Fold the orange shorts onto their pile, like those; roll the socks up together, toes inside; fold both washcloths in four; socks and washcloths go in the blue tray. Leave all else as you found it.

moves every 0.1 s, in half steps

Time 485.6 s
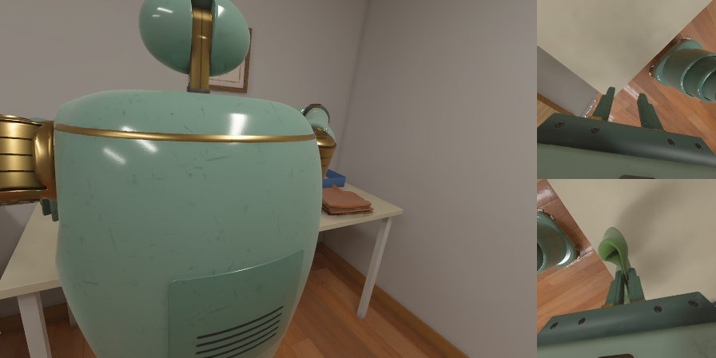C518 R464581481493596527475472593009e539516470 L363596419500600500586500449040e343549350

B500488504
B500485505
B501481506
B501477507
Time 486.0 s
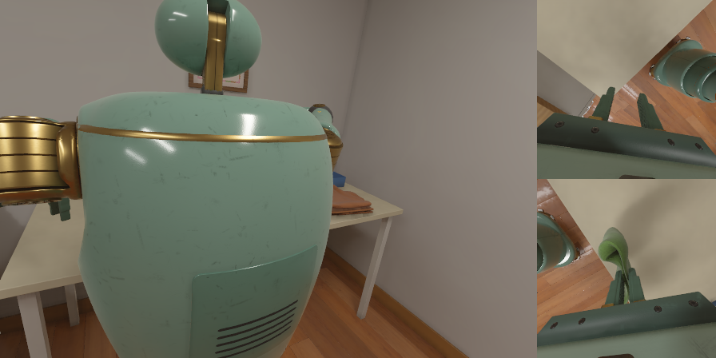C518 R467581483493596527474472592009e543516474 L368596420500600500586500450040e349549351

B501473508
B501469509
R502498499 B501465510
B501462512
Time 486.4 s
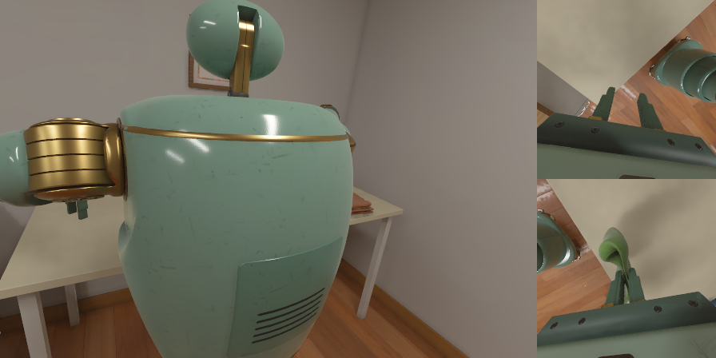C518 R476581491492596526471472592009e552516483 L378596425500600500588500452040e360549355

B502459513
B502456513
B502453514
R502500499 B502450515
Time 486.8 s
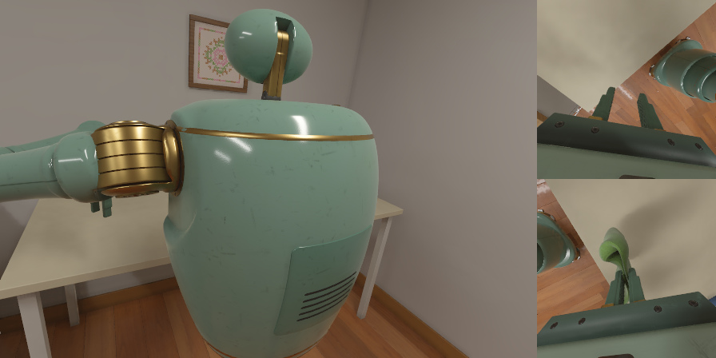C518 R486581501491596526468472590009e562516496 L391596431500600500590500456040e377549360

B502448516
B502445517
B503443518
B503441518
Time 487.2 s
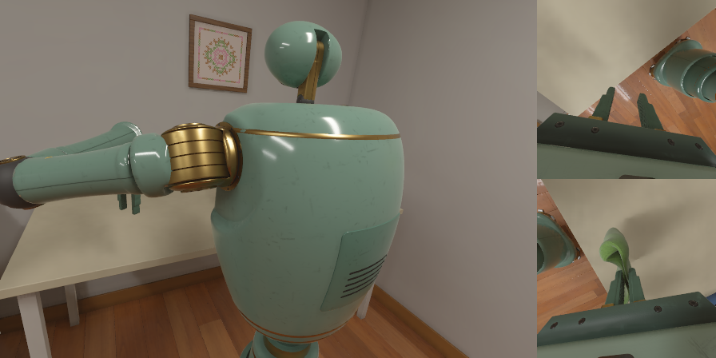C518 R499581513489596525463472589009e575516513 L408596439500600500592500461040e397549367

B502440518
B503438519
B503436520
B503436519
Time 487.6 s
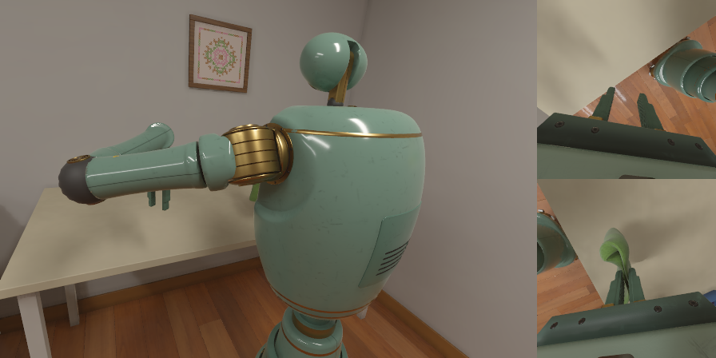C518 R513581529488596525458473587009e589516533 L426596449500600500594500466040e419549377

B503434520
B503434520
B503434520
B503434520
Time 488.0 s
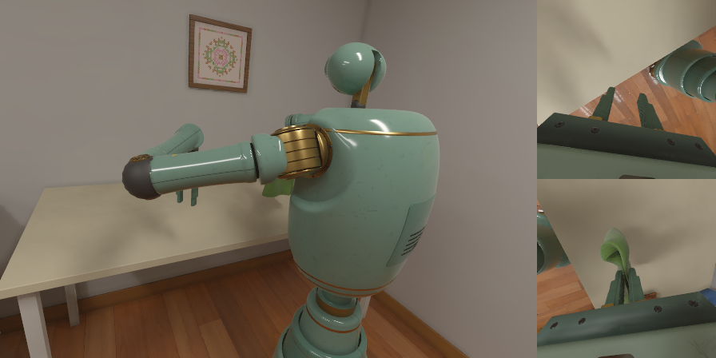C518 R526581546487596524453473584009e602516555 L445596461500600500596500472040e442549389

R502500499500498500500 B503434520
B503435520
R499498498 B503435520
B503437519
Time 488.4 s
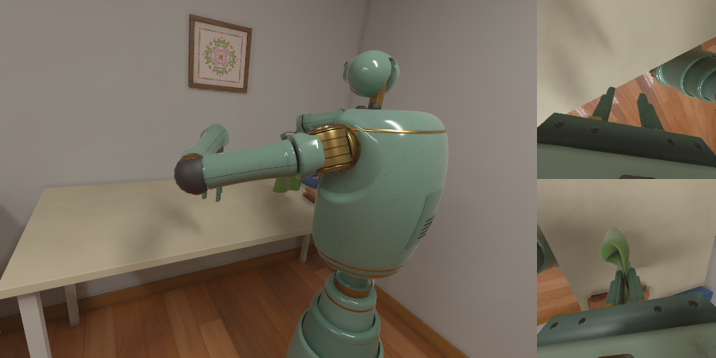C518 R539581564485596523448473581009e614516577 L462596475500600500598500478040e464549402

B502440518
B502441518
B503442518
B503444517
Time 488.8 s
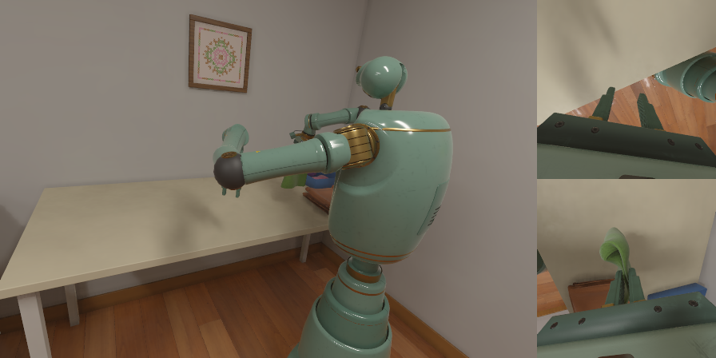C518 R549581581484596522443473578009e623516599 L478596487500600500599500483040e484549416

B502446516
B502449516
B502452515
B502455514
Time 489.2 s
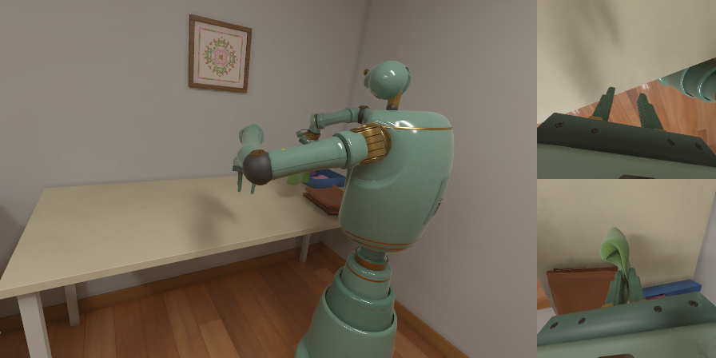C518 R557581597483596521440473575009e630516617 L491596500500600500599500488040e500549428

B502457513
B501460512
B501463511
B501467510
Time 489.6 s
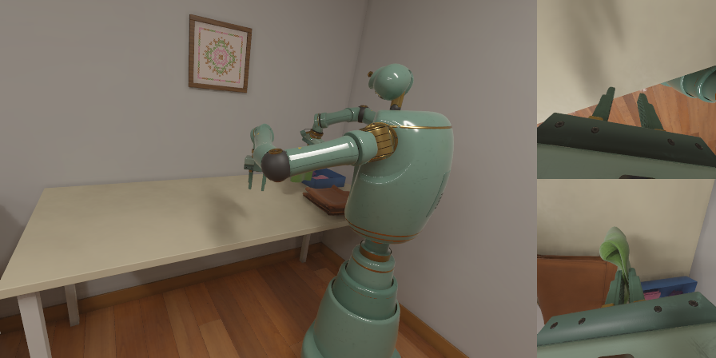C518 R563581609482596520437473572009e635516632 L500596509500600500600500492040e512549438

B501471509
B501474508
B501479506
B501483505
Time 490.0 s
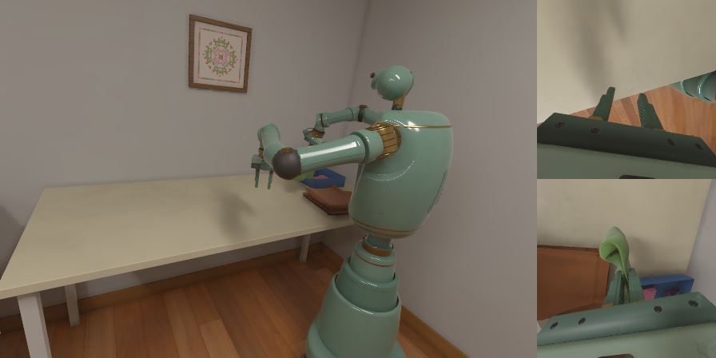C518 R567581617481596520435473571009e638516642 L506596516500600500600500494040e520549445

B500487504
B500490503
B500494502
hold
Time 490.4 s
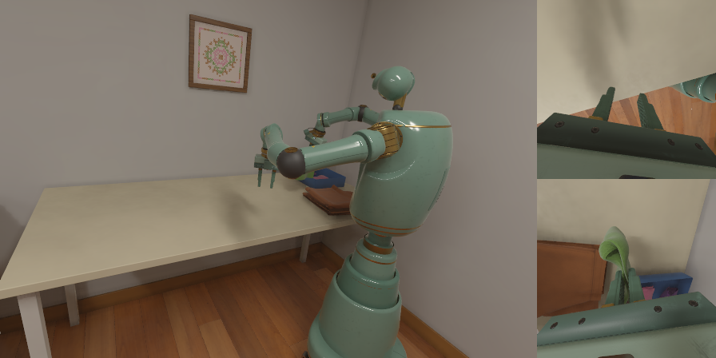C518 R568581620481596520434473570009e639516646 L508596518500600500600500495040e523549447

hold
hold
R504498505
R519500531500504500500
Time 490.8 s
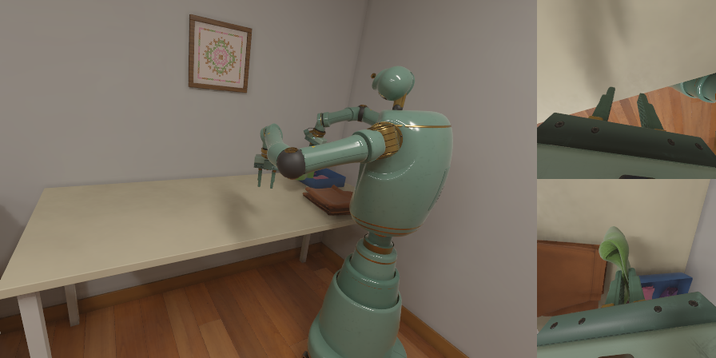C518 R568581620481596520434473570009e640516646 L508596518500600500600500495040e523549447

R537500558503508501500
R545500569503510501500
R546500571503510501500
R544500572503510501500
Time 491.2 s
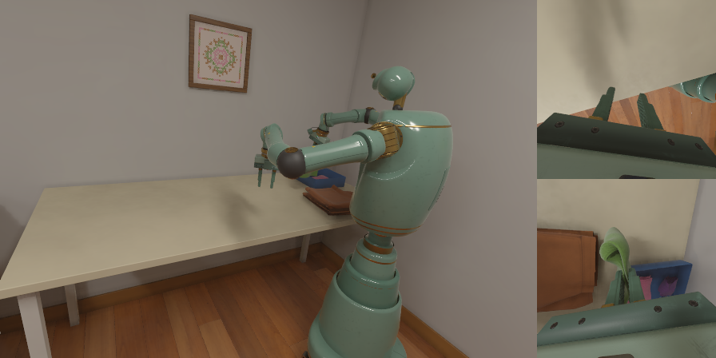C518 R577581634482596522440471575009e653519649 L508596518500600500600500495040e523549447

R543500570505510502500
R544500572505510502500
R546500571503510501500
R546500571503512501500
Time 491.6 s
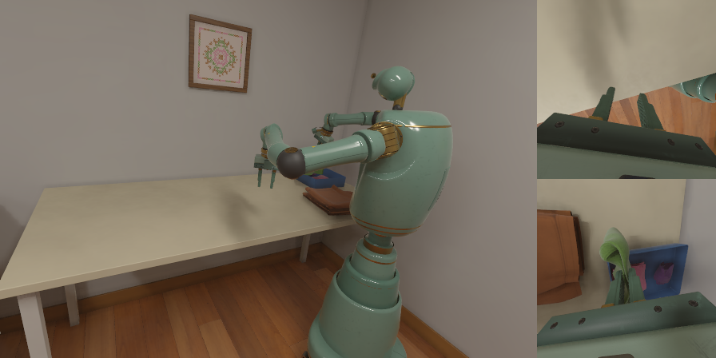C518 R587582650483595525446469578009e667522649 L508596518500600500600500495040e523549447

R543500570504512503500
R543500570504512503500
R543500570503512501500
R543500570503512501500
